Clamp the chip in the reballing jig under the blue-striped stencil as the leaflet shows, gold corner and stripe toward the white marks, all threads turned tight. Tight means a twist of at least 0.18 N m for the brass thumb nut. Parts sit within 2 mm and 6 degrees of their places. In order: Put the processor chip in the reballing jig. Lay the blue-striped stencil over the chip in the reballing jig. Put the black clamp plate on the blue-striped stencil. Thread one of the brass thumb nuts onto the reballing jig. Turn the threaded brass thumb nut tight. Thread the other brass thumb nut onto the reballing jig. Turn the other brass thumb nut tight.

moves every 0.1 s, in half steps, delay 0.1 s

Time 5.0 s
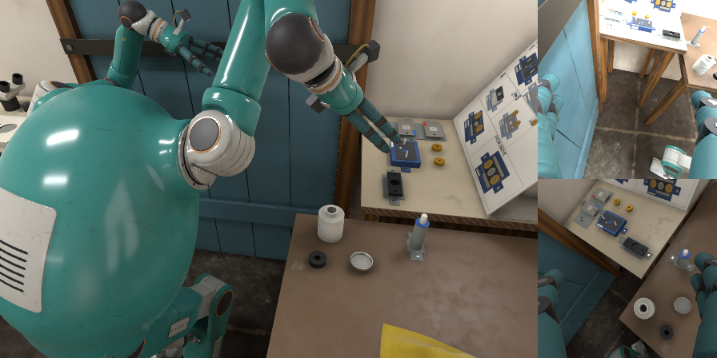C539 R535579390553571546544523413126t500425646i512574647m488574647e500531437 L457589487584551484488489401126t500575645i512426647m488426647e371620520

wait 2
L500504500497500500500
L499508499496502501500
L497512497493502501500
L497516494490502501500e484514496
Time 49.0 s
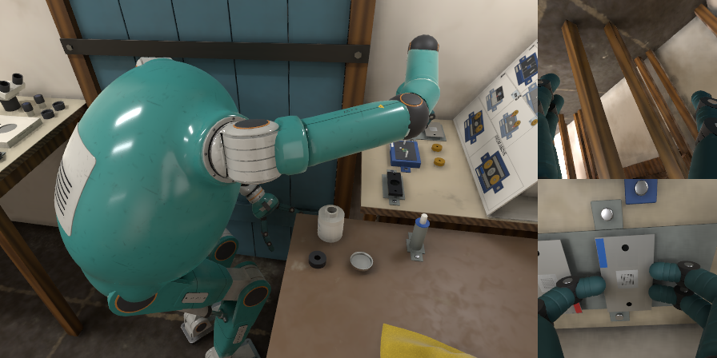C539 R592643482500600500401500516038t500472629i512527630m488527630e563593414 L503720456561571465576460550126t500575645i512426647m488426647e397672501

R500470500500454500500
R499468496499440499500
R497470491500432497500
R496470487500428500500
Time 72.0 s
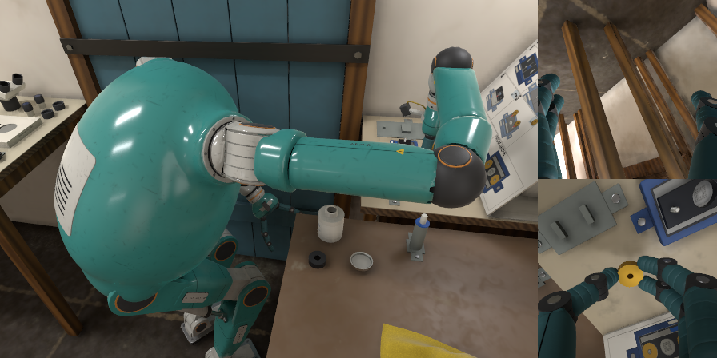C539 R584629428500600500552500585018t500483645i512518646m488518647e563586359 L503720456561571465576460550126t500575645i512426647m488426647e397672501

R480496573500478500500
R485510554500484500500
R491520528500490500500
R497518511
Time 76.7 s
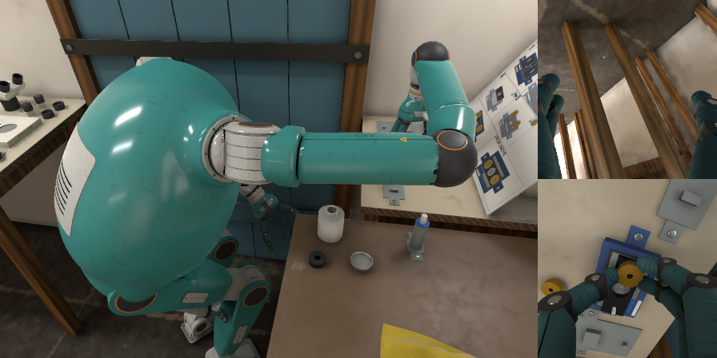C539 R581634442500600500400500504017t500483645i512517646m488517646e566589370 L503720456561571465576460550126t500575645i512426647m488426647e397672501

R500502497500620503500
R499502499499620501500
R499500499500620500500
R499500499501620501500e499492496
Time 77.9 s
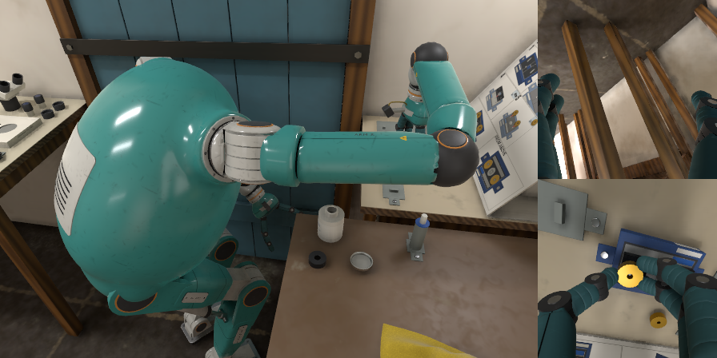C539 R580634442500600500487500599018t500483645i512518646m488518646e566588369 L503720456561571465576460550126t500575645i512426647m488426647e397672501

R500500500500466500500t500498500i500502500m500502500
R501500501500440500500t500497500i500503500m500503500
R501500501499416499500
R500500503499400499500t500498500i500501500
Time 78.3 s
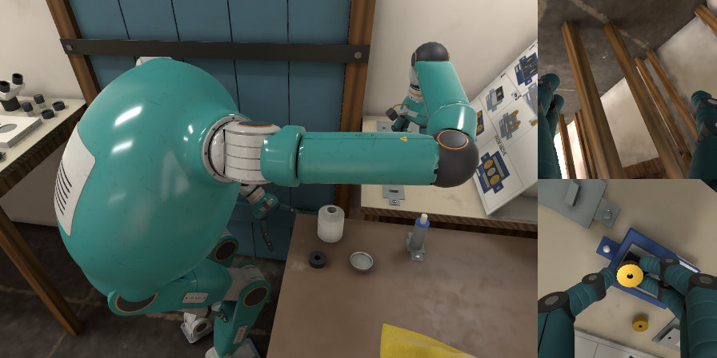C539 R580634442500600500448500585024t500480645i512521646m488521646e566588369 L503720456561571465576460550126t500575645i512426647m488426647e397672501

R500500503499392499500t500498500
R501500501501390499500t500498500
R501500501501390499500e500496500
R500500503499388499500
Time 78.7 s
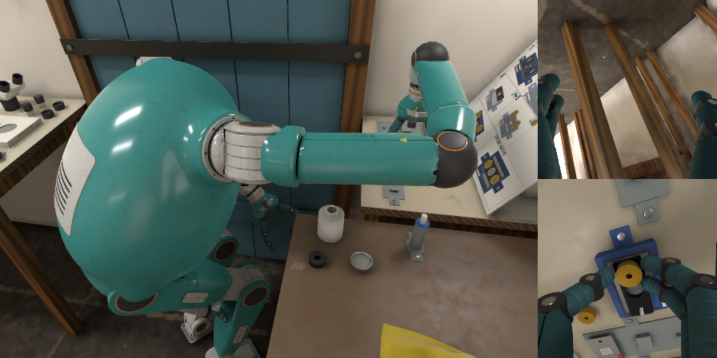C539 R580634442500600500402500521026t500478645i512521646m488521646e566589369 L503720456561571465577460550126t500575645i512426647m488426647e397672501

R500500503499388499500
R499500501501388499500
R500500500501388499500
R500500500500388497500
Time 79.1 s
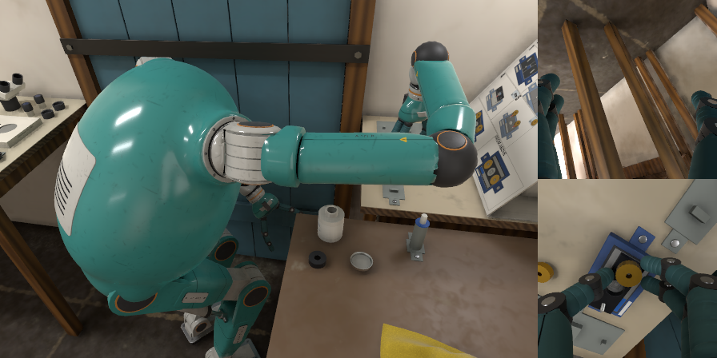C539 R580634442500600500418500442026t500478645i512521646m488521646e566589370 L503720456561571465576460550126t500575645i512426647m488426647e397672501

R499500501499388499500
R499500501499388499500
R499500501501388499500e500498500
R497500500501388499500
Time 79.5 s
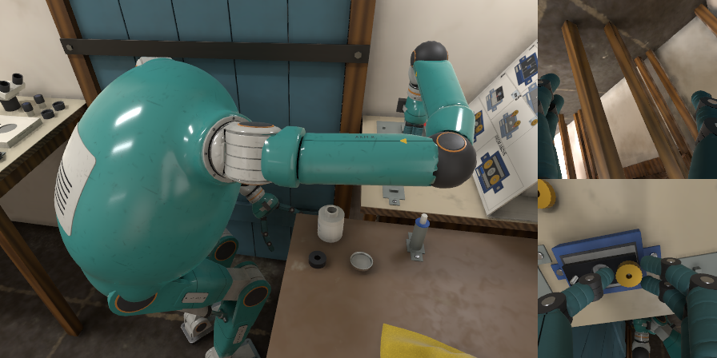C539 R580634443500600500488500401026t500478645i512521646m488521646e567590370 L503720456561571465576460550126t500575645i512426647m488426647e397672501

R499500499500388497500
R499500499499388499500
R499500499499388499500
R500500500501390499500
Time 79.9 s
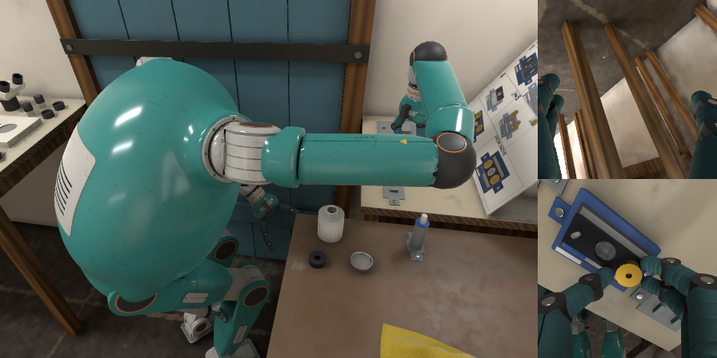C539 R580634442500600499565500424026t500478645i512521646m488521646e567590370 L503720456561571465576460550126t500575645i512426647m488426647e397672501

R500500500501390499500e500496500
R500500497500388500500
R500500497499388499500
R500500497500388497500
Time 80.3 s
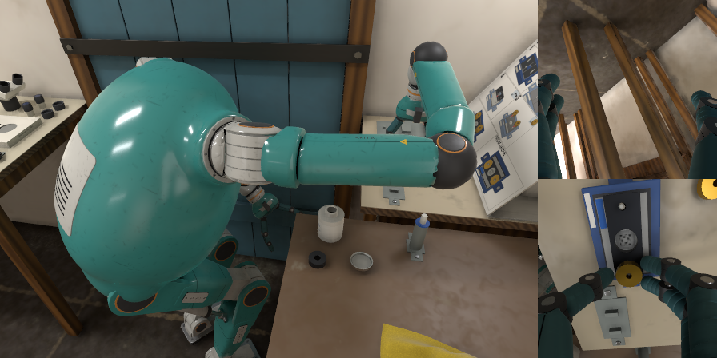C539 R580634442500600500600500496026t500478645i512521646m488521646e566590370 L503720456561571465576460550126t500575645i512426647m488426647e397672501

R500500500501388499500
R500500500500388500500
R500500500499388499500
R501500499500388497500e500496500
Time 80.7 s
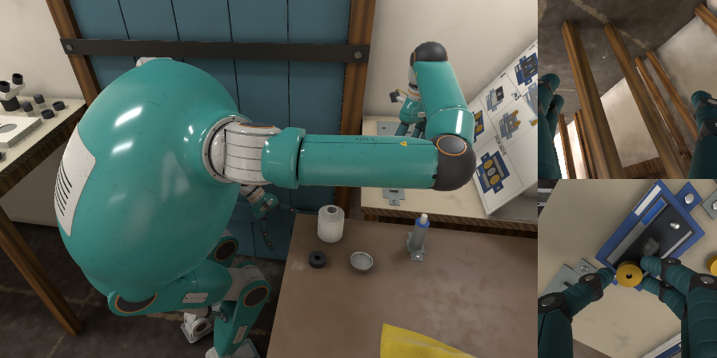C539 R580634442500600500570500571026t500478645i512521646m488521646e566591370 L503720456561571465576460550126t500575645i512426647m488426647e397672501

R501500499501396499500
R501500499500434500500
hold
R500500500500496500500
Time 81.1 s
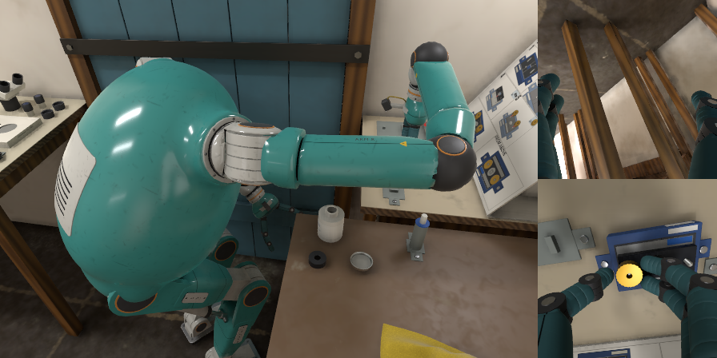C539 R580634442500600500527500596026t500478645i512521646m488521646e566591370 L503720456561571465576460550126t500575645i512426647m488426647e397672501

hold
R500500500
Rt500504500i500497500m500496500
R500500500500506500500t500505500
R500500500500514500500t500505500i500496500m500495500
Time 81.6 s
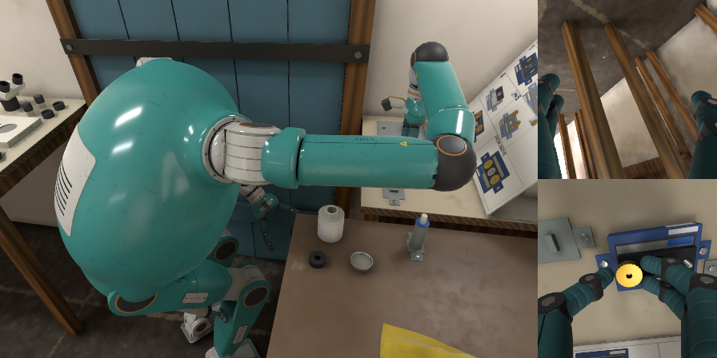C539 R580634442500600500528500596023t500480645i512520646m488519646e566591370 L503720456561571465576460550126t500575645i512426647m488426647e397672501

R500500500500528500500t500501500i500496501m500495500
R499500501500544500500t500501500i500500501m500499500
R499500501499566501500t500506498i500498499m500497499
R499500501499584501500t500510496i500495497m500494497
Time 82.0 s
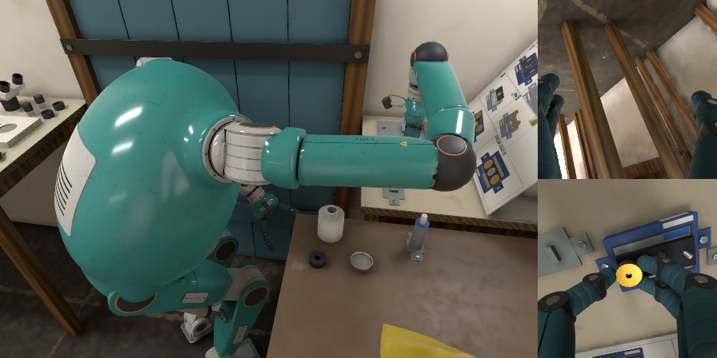C539 R580634442500600500551500586020t500481646i512518647m488518647e566591370 L503720456561571465576460550126t500575645i512426647m488426647e397672501

R499500501501602501500t500508497i500496498m500494498
R499500501501614501500t500508497i500496499m500494498
R500500503501618501500t500509497i500495499m500493498e500492503
R500500503499620501500t500510497m500492498
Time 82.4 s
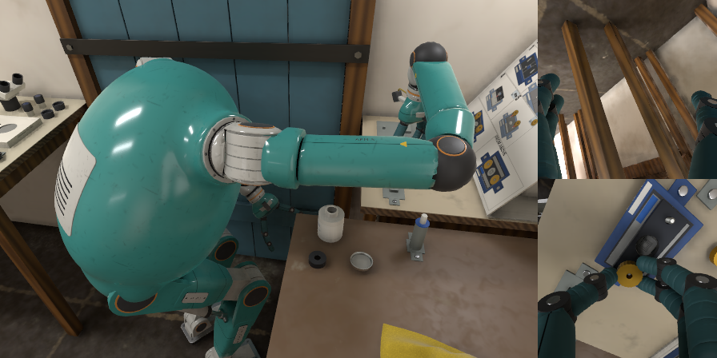C539 R580634442500600500597500526018t500483645i512517646m488517646e566591370 L503720456561571465576460550126t500575645i512426647m488426647e397672501

R501498501499620501500t500511496i500494498m500491497
R501500501501620501500i500493498
R501500501501620501500
R501498501501620501500
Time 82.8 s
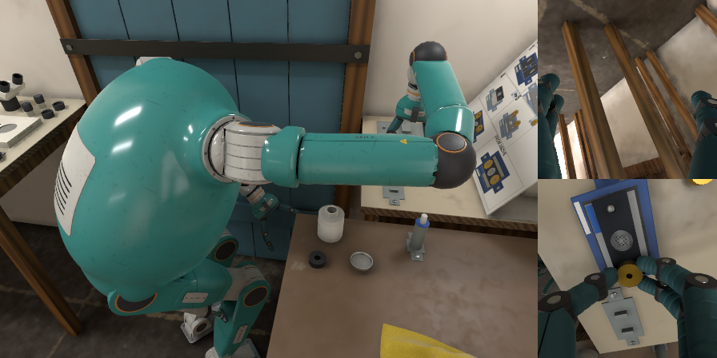C539 R580634443500600500581500441017t500483645i512517646m488517646e566590370 L503720456561571465577460550126t500575645i512426647m488426647e397671501

R501500501499620501500i500494498
R500500500499620501500e500492500
R501498499500620503500
R501498499501620501500
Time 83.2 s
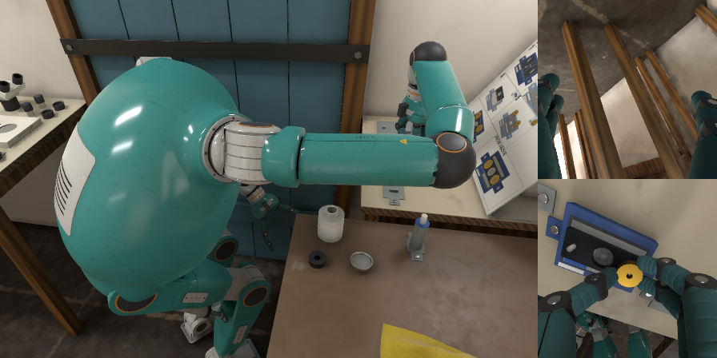C539 R580634443500600500506500400017t500483645i512517646m488517646e567589370 L503720456561571465577460550126t500575645i512426647m488426647e397672501

R501500499501620501500
R501500499499620501500
R501498499500620503500
R499498499500620503500
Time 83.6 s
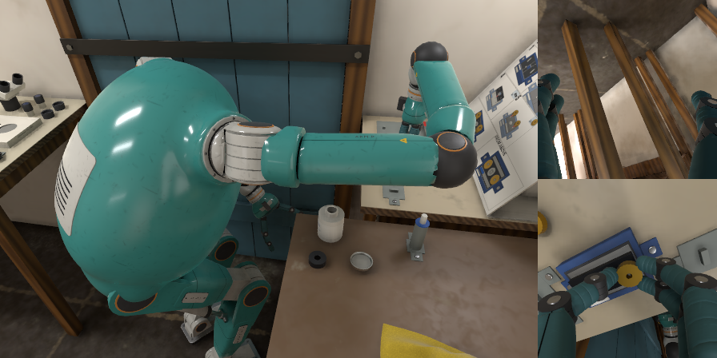C539 R580634443500600500426500433017t500483645i512517646m488517646e566590370 L503720456561571465576460551126t500575645i512426647m488426647e397672501

R499498499500620500500e499490496
R499498499499620501500
R499498499500620503500
R499500499501620501500
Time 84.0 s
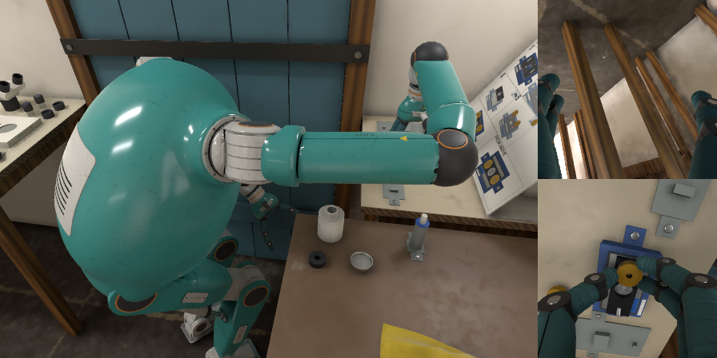C539 R580634442500600500401500515017t500483645i512517646m488517646e566588370 L503720456561571465577460550126t500575645i512426647m488426647e397671501

R497498500501620501500
R497498500500620503500
R497498500500620503500
R497498500499612501500
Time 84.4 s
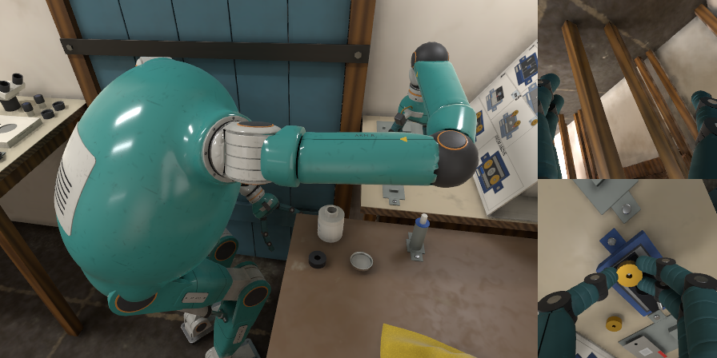C539 R580634442500600500449500586017t500483645i512517646m488517646e566588369 L503720456560571465577460550126t500575645i512426647m488426647e397672501

R499498501500570500500
R499498501500526500500
hold
hold
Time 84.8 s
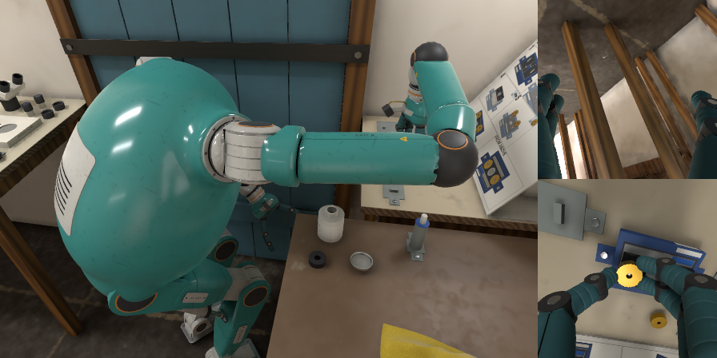C539 R580634442500600499490501599017t500483645i512517646m488517646e566588370 L503720456561571465576460550126t500575645i512426647m488426647e397672501

R499498501500498500500t500508497i500496499m500493498
R499498501500494500500t500503499i500499499m500498499
R499498501500482500500t500499500i500501500m500501500
R500498500501464499500t500498500i500502500m500502500e500494500
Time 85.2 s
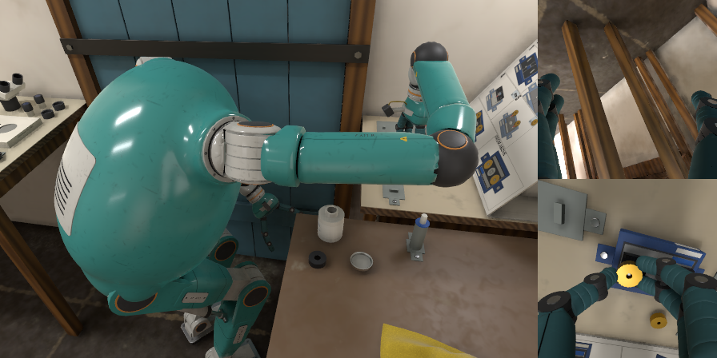C539 R580634442500600499486501599019t500482646i512517646m488517647e566588370 L503720456561571465576460550126t500575645i512426647m488426647e397672501

R501500501501440499500t500497500i500503500m500504500
R503500500500418500500i500503500
R503502500500402500500
R500502500500392497500t500499500
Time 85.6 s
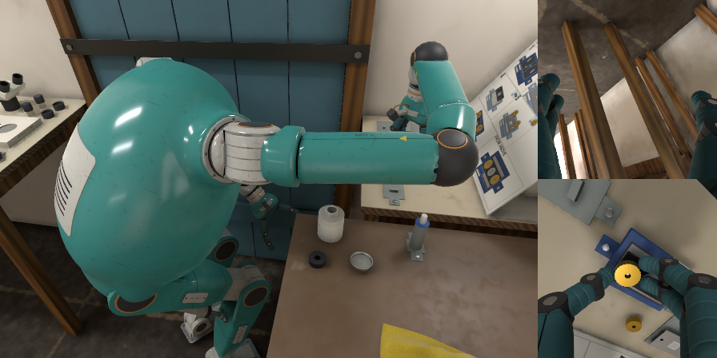C539 R580634442500600500441500581025t500478646i512520646m488521647e566589370 L503720456561571465576460551126t500575645i512426647m488426647e397672501

R500500500500388497500i500501500
R501500501499388499500e500496503
R501502501499388499500
R500500503501388499500
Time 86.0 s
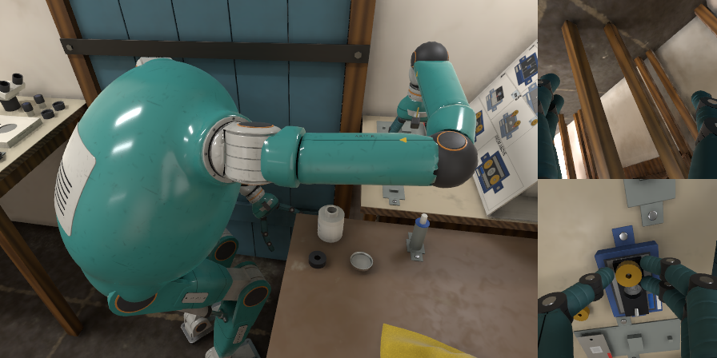C539 R580634442500600500401500511027t500478646i512521646m488521647e566588370 L503720456561571465576460550126t500575645i512426647m488426647e397671501

R499502501500388500500
R499500501500388497500
R499500501500388497500
R500498500500388497500
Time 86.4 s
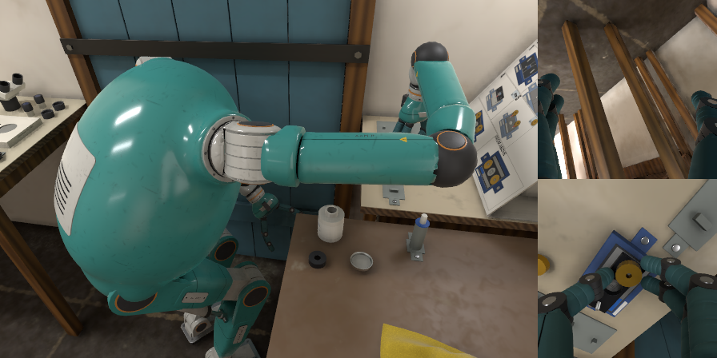C539 R580634443500600500425500434027t500478646i512521646m488521647e566590370 L503720456561571465577460550126t500575645i512426647m488426647e397671501

R500500500499388499500
R499500499499388499500
R497500500500388500500
R499500501501388499500e500496497
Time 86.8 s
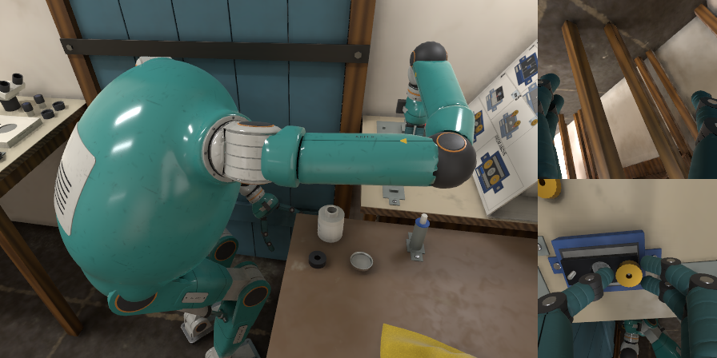C539 R580634443500600500498500400027t500478646i512521646m488521647e567590371 L503720456561571465576460550126t500575645i512426647m488426647e397671501

R500500500501388499500
R499498499500388497500
R499500499499388499500
R499502499499388499500
